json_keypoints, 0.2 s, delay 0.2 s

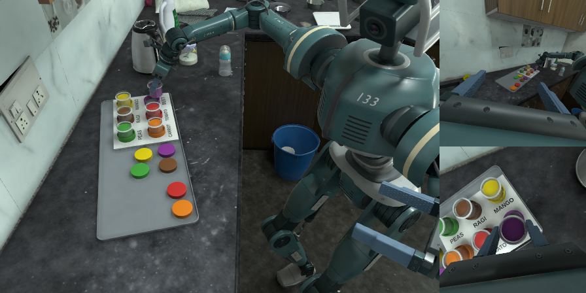R 438 -609 952, 39 -26 -88, -55 -83 0, 55. L 346 316 1240, 47 -88 -7, -88 -45 -16, 110. Base. Camera 682 512 1652, -30 -68 -67, -91 42 -1
{"right": {"points": [390.6, -578.4, 1057.7, 458.6, -577.9, 952.0, 417.2, -640.5, 951.7]}, "left": {"points": [290.0, 421.9, 1248.3, 288.9, 286.8, 1229.3, 403.0, 345.4, 1250.6]}, "base": [0.0, 0.0, 0.000]}

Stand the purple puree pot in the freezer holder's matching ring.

{"right": {"points": [407.0, -588.0, 1048.0, 473.1, -588.4, 941.4, 432.9, -649.1, 941.6]}, "left": {"points": [289.9, 422.0, 1248.3, 288.9, 286.9, 1229.3, 402.9, 345.5, 1250.6]}, "base": [-0.1, 0.0, 0.000]}
